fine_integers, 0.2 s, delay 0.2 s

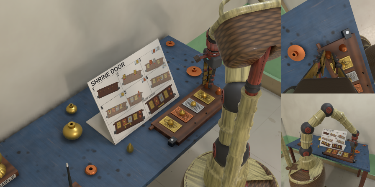R 319 -476 53, 0 0 -100, -82 57 0, 20. Base. Camera -198 1003 1422, 38 -62 -69, -85 -52 1
31932,-47636,5290,-14527,27795,25,2038,0,0,0

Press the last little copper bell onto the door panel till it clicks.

31884,-47465,3742,-14548,27817,93,923,2,3,0
